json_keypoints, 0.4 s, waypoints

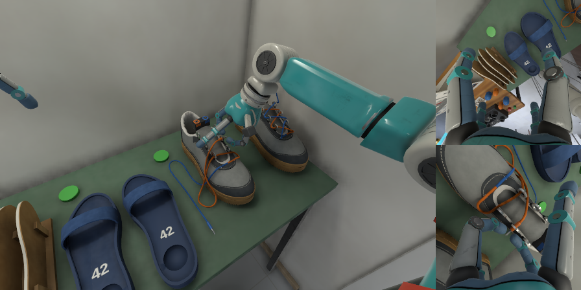R 449 -293 103, 26 35 -90, 95 6 30, 12, tips 0 -13 111, 93 0 111, 0 13 111, -92 0 112. L 479 88 312, 0 0 -100, 0 -100 0, 126, tips 0 73 123, 73 0 123, 0 -73 123, -73 0 123. Base. Head -36 44. Camera 142 -48 462, 58 -42 -70, -59 -81 0
{"right": {"points": [417.5, -335.0, 210.7, 433.6, -294.0, 97.9, 464.3, -292.1, 107.6], "thumb": [0.0, -12.8, 111.1], "index": [93.2, 0.0, 111.3], "middle": [0.0, 13.0, 111.2], "ring": [-92.3, 0.0, 112.0]}, "left": {"points": [479.5, 88.2, 432.2, 479.3, 15.1, 312.2, 479.3, 161.2, 312.2], "thumb": [0.0, 72.7, 123.1], "index": [72.8, 0.0, 123.1], "middle": [0.0, -72.8, 123.1], "ring": [-72.8, 0.0, 123.1]}, "base": [0.0, 0.0, 0.000], "head": [-0.629, 0.775]}

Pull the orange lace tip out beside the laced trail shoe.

{"right": {"points": [417.2, -335.1, 209.7, 436.9, -293.9, 98.1, 460.4, -292.4, 105.5], "thumb": [0.0, -8.3, 111.1], "index": [95.9, 0.0, 108.5], "middle": [0.0, 8.5, 111.2], "ring": [-96.2, 0.0, 108.1]}, "left": {"points": [479.6, 88.2, 432.1, 479.4, 15.2, 312.1, 479.4, 161.3, 312.1]}}
